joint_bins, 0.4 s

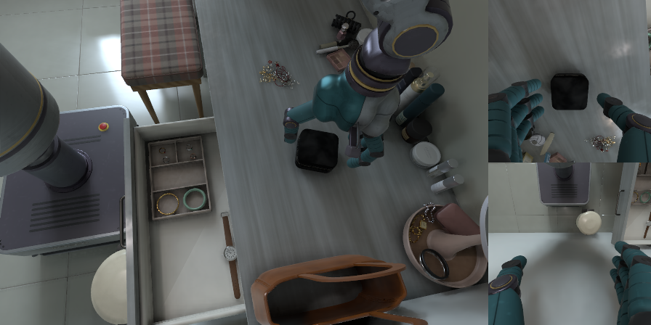R joints -36 29 -7 109 -17 53 -49, 550 56 1093, 0 0 -100, 0 100 0, 202, tips 0 -119 232, 37 116 235, 0 116 235, -37 116 235. L joints 61 37 -13 80 2 45 -2, 291 909 845, 0 -1 -100, -35 -94 1, 130, tips 0 81 232, 37 -77 235, 0 -78 235, -37 -78 235. Torso joints 105. Camera 551 635 1434, -37 11 -92, 18 98 5

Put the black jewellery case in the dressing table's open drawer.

128 128 128 128 128 128 128 255 128 128 128 128 128 128 128 128 128 128 128 128 130 140 129 125 130 119 127 129 128 124 128 128 139 128 128 139 128 128 139 128 128
